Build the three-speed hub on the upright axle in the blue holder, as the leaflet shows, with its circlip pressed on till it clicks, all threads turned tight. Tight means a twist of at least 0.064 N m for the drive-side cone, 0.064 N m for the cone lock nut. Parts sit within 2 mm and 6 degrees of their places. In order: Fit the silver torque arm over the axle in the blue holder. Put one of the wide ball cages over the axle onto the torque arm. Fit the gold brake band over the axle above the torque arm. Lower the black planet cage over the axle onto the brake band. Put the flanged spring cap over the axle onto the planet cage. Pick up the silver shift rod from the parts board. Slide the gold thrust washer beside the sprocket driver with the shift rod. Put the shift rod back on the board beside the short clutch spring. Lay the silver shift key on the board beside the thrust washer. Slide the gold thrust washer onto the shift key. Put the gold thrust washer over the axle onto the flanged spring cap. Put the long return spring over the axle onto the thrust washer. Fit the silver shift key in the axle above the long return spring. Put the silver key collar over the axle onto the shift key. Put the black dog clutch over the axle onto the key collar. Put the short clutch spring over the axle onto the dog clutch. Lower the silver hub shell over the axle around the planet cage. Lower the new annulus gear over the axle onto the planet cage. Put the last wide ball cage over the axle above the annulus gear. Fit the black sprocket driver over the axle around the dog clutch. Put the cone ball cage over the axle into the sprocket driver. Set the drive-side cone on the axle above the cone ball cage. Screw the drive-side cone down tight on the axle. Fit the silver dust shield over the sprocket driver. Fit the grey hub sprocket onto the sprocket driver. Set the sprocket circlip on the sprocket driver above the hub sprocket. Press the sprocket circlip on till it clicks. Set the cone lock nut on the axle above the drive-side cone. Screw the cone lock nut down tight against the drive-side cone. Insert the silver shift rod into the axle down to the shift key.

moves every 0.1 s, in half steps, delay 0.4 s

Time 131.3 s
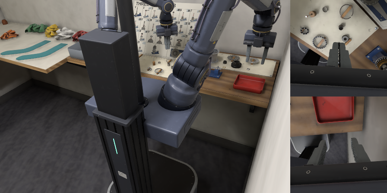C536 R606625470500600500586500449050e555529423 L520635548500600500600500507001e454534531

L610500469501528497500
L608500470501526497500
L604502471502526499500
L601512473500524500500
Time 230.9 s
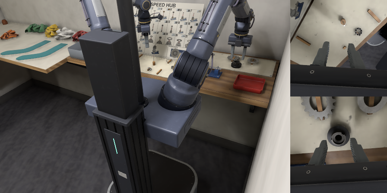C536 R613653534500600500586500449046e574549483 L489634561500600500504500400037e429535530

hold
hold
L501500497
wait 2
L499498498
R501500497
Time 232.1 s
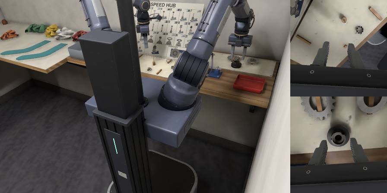C536 R613653534500600500586500449046e574549483 L488634561500600500504500400037e429535530

R499518498
R499512498
hold
R499502498
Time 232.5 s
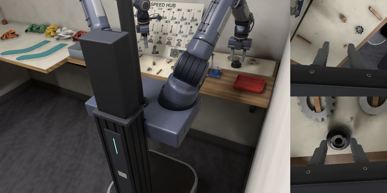C536 R613658534499600500586501449046e575551484 L488634561500600500504500400037e429535530

hold
R499500498500500500460
R499498498500500500460
R499498498500500500460
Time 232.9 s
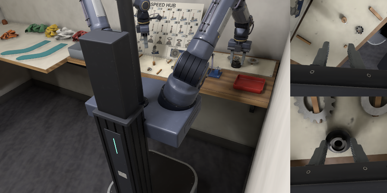C536 R613660534499600500586501449046e576552485 L488634561500600500504500400037e429535530

R499498498500500500462
hold
hold
R499494498
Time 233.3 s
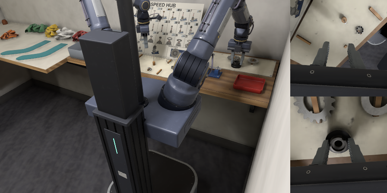C536 R612660534499600500586501449034e576552485 L488634561500600500504500400037e429535530

R499490498
R496478497
R490462498
R479446497
R466430499
R450420499
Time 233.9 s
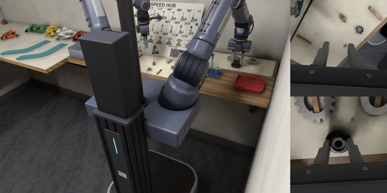C536 R612659534499600500586501449034e576552485 L488634561500600500504500400037e429535530

R436416499
R425416498
R420418498500500500500
R419418499
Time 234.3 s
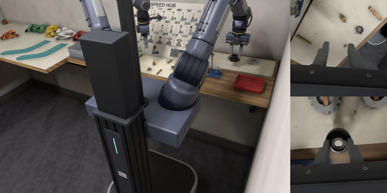C536 R608648534499600500586501449034e572546481 L488634561500600500504500400037e429535530

R419418499
R418426497
R416436498
R420450498
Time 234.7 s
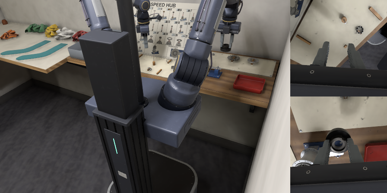C536 R593632534500600500586500448034e563537473 L488634561500600500504500400037e429535530

R428462499
R445476499
R463488498
R479496497
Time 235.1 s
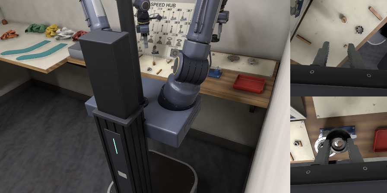C536 R576617534500600500586500448034e556531464 L488634561500600500504500400037e429535530

hold
R496498497
hold
hold
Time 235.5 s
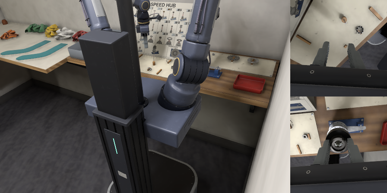C536 R566614534500600500586500448034e552529461 L488634561500600500504500400037e429535530

R496500493
R493506486
R486516478
R484524472
R486532476
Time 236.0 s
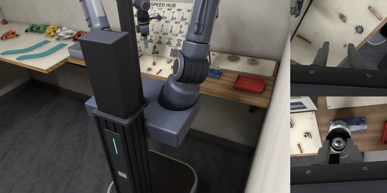C536 R565614533499600500586500448034e552529460 L488634561500600500504500400037e429535530

R492538484
R495538491
R498534496
R499528498
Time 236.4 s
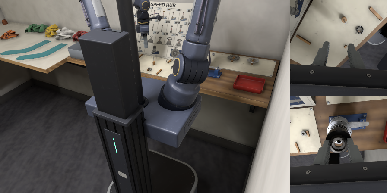C536 R563618529500600500586500448034e552529458 L488634561500600500504500400037e429535530

R499522498e492502515
R500520496
R499518498
R499514498
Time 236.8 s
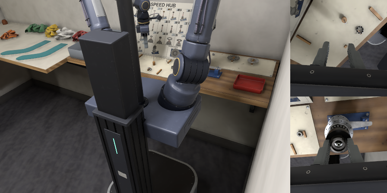C536 R562626528500600500586500448034e552529460 L488634561500600500504500400037e429535530

R499508498
hold
hold
hold
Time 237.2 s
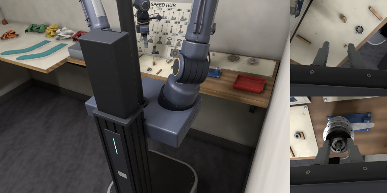C536 R562630528500600500586500448034e552529462 L488634561500600500504500400037e429535530

R499498498500500500510 L501502493500506504500
L500508487500512509500
L503518476500520518500
L504526464502528526500
R501490497 L505534453505538536500
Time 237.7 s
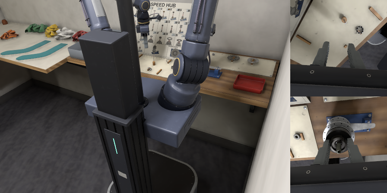C536 R562631528500600500586500448034e552530463 L488634561500600500504500400037e429535530

R501480497 L505540448510546542500
R503462496 L508546449512546541500
R507452496502500499528 L509550455514542536500
R518448491 L506548463513534529500
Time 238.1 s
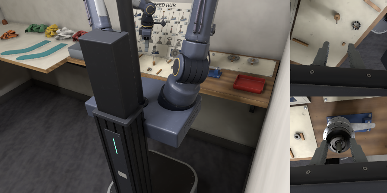C536 R562631528500600500586500448044e552530463 L489639556485599502487500401037e433537534

R533456485 L504542473511526521500
R553472480 L501532484506516512500
R568494474 L500522491
R581512470
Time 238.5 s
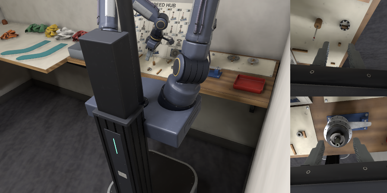C536 R563623528500600501586500448065e552529459 L490648546462591518457500410037e452542543

R591524467 L499504498
R596530464
R594530464
R593530466
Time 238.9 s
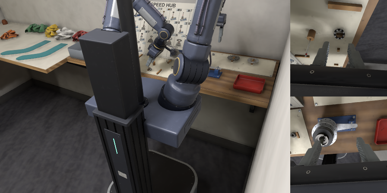C536 R574619524500600501586501449072e554528455 L491655544457587526449500414037e465547546

R595530465499500498500 L499498498
R593530466
R587528467
R577524470
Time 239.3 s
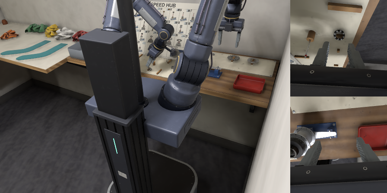C536 R594625517499600501586501448072e560530455 L491655544457587525449500414037e465547546

R560518476
R542512485
R526508489
hold
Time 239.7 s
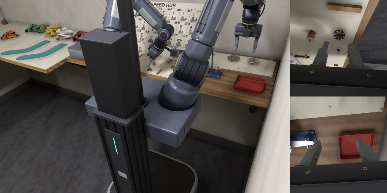C536 R613632510500600500586500448072e566534459 L491655544457587525449500414037e465547546

hold
R498498501
hold
hold
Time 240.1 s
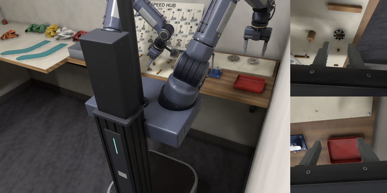C536 R621634507500600500586500449072e571536461 L491655543457587525449500414037e465547546

L499506498
L497514499
L497522499
L497526499
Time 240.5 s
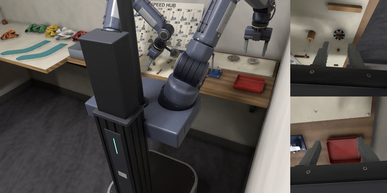C536 R621635507500600500586500448072e571537461 L491655543457587525449500414037e465547546

L497526499e515520517
L498520501
L497514499
L499508498
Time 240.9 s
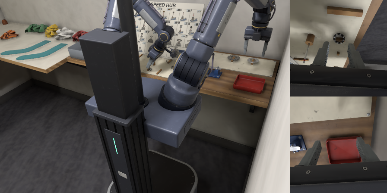C536 R621635507500600500586500448072e571537461 L491658543457587525449500414037e467548547

L499502498
hold
L497498499500500500463
hold
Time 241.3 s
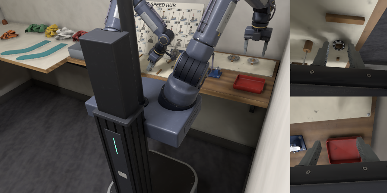C536 R621635507500600500586500448072e571536461 L491662544457587525449500414037e469551550

hold
hold
hold
hold
hold
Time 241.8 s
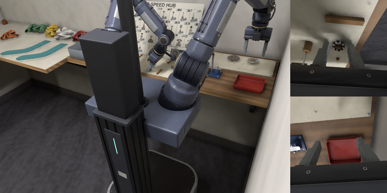C536 R621635507500600500586500448072e571536461 L491662543457587525449500414036e470552550

hold
hold
L496496502
L498488501
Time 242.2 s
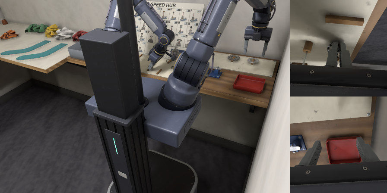C536 R621635507500600500586500448072e571536461 L491662543457587525449500414004e470551550

L504474498499498498500
L512462494498494496500
L527450491497488495500
L541442488496482493500
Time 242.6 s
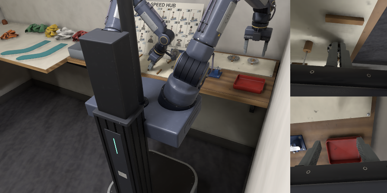C536 R621635507500600500586500448072e571536461 L491661544457587525449500414004e470551550

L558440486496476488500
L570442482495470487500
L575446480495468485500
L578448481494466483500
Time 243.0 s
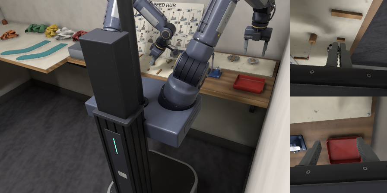C536 R621634507500600500586500448072e571536461 L496652542458589520456500410004e465546546

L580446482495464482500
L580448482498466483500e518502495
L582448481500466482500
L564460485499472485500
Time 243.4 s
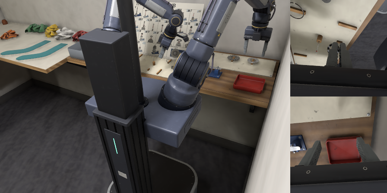C536 R621635507500600500586500448072e571536461 L509642539464593510474500404004e466545544

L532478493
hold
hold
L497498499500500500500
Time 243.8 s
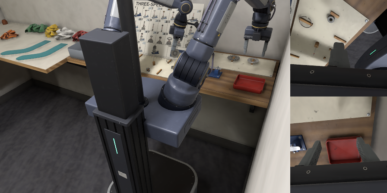C536 R621635507500600500586500448072e571536461 L526631536474597501498501400000e469545542

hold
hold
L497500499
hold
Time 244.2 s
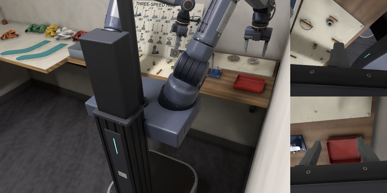C536 R621635507500600500586500448072e571536461 L529630535476597500501500400000e470544542

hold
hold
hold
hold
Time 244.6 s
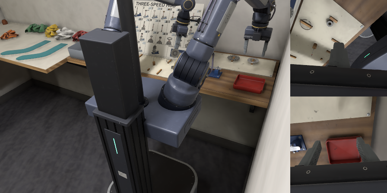C536 R621635507500600500586500448072e571536461 L529630535475597500502500400000e470544542

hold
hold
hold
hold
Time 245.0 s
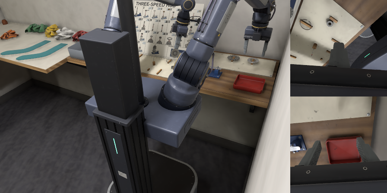C536 R621635507500600500586500448072e571536461 L529630535475597500502500400000e470544542

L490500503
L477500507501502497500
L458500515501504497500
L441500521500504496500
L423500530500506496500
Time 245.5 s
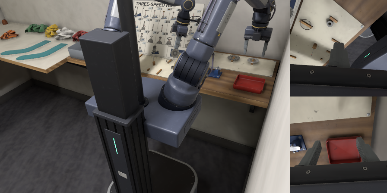C536 R621635507500600500586500448072e571536461 L529630535475597500502500400000e470544542

L411500536499508494500
L401502539499508494500
L395502540499508494500
L393502541499508494500
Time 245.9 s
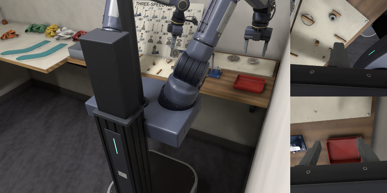C536 R621635507500600500586500448072e571536461 L521630538477597500499500400000e463542541

L393502541499508494500
L396502542501508493500
L397500539502510495500
L395500540500510496500
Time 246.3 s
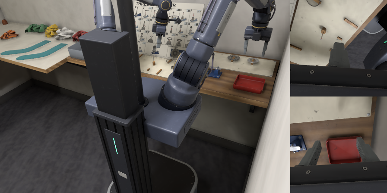C536 R621635507500600500586500448072e571536461 L502631546482598501494500400000e444537537

L396502537499510494500
L396504529498510492500
L395506518498510492500
L394508507499512489500
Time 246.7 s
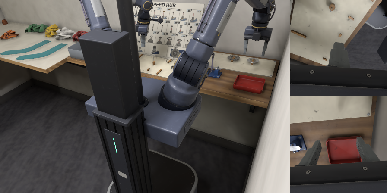C536 R621634507500600500586500448072e571536461 L481631554487599502488500401000e428533525

L394512495498514487500
L395512484497516486500
L395514479495516487500
L392514477495516487500
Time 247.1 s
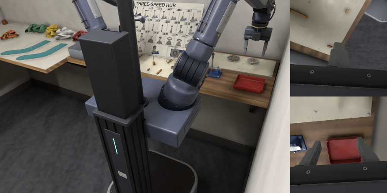C536 R621634507500600500586500448072e571536461 L460632561493600501481500402000e421530511

L395514475495516487500
L392514474495518485500
L394516473495518485500
L392516474494518488500
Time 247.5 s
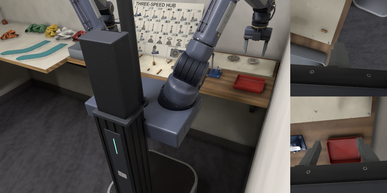C536 R621634507500600500586500448072e571536461 L438635558503600499471500404000e422528499

L396518477494516488500
L406528478494516488500
L422540479494512488500
L444558483494510492500
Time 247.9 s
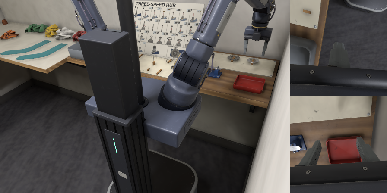C536 R621634507500600500586500448072e571536461 L414638553514599494460501408000e422528502

L461574489495506494500
L478594493496504493500e452550574
L494602496496502493500e445558564
L500610496497500495500e435568558
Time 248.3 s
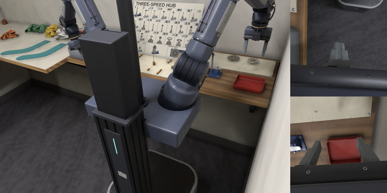C536 R621634508500600500586500448072e571536462 L396645549522597488451501413000e417533516

L502608499497500495500e436572551
L501608497497500495500e435578544
L501604497497500495500e436580533
L501586497498500496500e439572513
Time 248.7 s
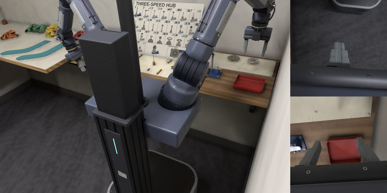C536 R621634507500600500586500448072e571537461 L392665548527595484449500414000e406545530

L502570499499500498500e447562502
L502548499499500498500e463544498
L502530499e478528500
L499512498
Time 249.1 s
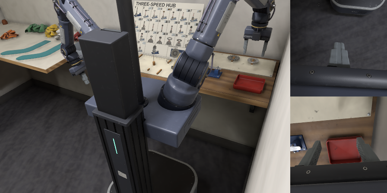C536 R621634508500600500586500448072e571536461 L393684548531593482449500414000e396557537

hold
hold
hold
hold
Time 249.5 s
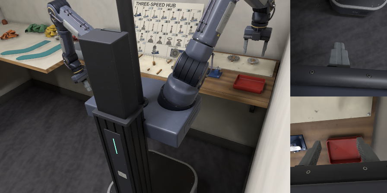C536 R621634508500600500586500448072e571537461 L393696548532593481449500414000e387567537

hold
R495498489 L499504498503498501540
R488496481500498500500 L499512498504496503500e490508494
R477492464500494500500 L497524495503492505500e482516491
R469490448500492500500 L495532496504488507500e478522489
R458488431500490500500 L493544495505484511500e475530490
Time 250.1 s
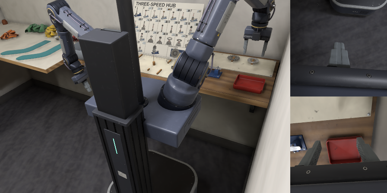C536 R621634507500600500586500448072e571536461 L393696548532593481449500414000e387568537

R450486420500490500500 L490554494506480512500e474538493
R442484413500488500500 L490560494507478514500e477542498
R440484409500488500500 L490562494508476516500e484544508
R440484409500486500500 L490560494506478517500e494542519
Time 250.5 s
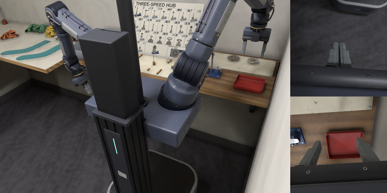C536 R617633501500600500587500451072e568533455 L392701547530594484454500411009e384571536

R442484408498486501500 L489560492504478516500e495548521
R442484408498488501500 L489562492504478516500e499550525
R441482407498488501500 L487562493505478518500
R442482408499488503500 L487558493505478518500
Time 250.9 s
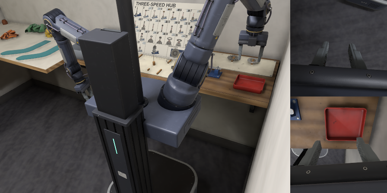C536 R604630482501600501592500460072e559529430 L390714546521597494470500405040e379581536

R441482407498486501500 L489556492502478517500
R443484410498488501500 L491548491500482513500
R446486415498488501500 L493538495501486511500
R451486426498490501500 L495526496502490508500
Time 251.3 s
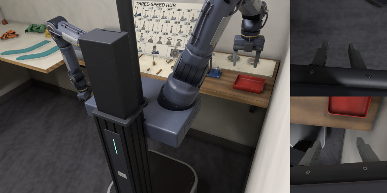C536 R593627466501600501594499467072e551531411 L388726545512599498483500401040e379589540

R463488440498492501500 L498516496501494506500
R474492457498494501500
R485496474 L500502500
R493498486
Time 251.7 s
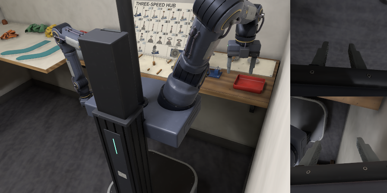C536 R582624448501600501597499476072e536542388 L386736543503600500496500400040e381599545

hold
hold
hold
hold
